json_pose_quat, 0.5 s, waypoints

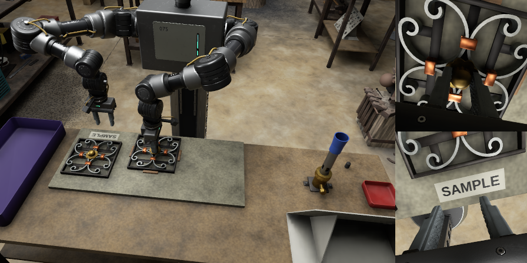R 377 -279 958, 0 0 -100, 6 -100 1, 51. L 447 -43 920, 0 0 -100, 100 4 0, 26. Base. Camera 1251 243 1798, -72 -10 -68, -16 99 2
{"right": {"position": [0.377, -0.279, 0.958], "rotation": [0.002, 1.000, 0.030, 0.002], "gripper": 0.051}, "left": {"position": [0.447, -0.043, 0.920], "rotation": [0.000, 0.691, 0.723, 0.002], "gripper": 0.026}, "base": [0.000, 0.000, 0.000]}

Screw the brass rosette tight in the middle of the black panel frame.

{"right": {"position": [0.377, -0.279, 0.957]}, "left": {"position": [0.447, -0.044, 0.920], "rotation": [0.001, 0.968, 0.252, 0.001], "gripper": 0.016}}
